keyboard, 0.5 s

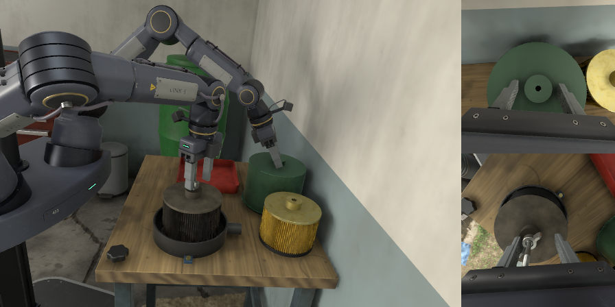R -39 370 696, 0 100 0, 55 0 83, 58. L 192 369 889, 50 86 -4, -9 0 -100, 68. Base. Camera 526, 5 38 92, 99 -12 0

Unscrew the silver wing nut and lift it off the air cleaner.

R> a5 s8 q3
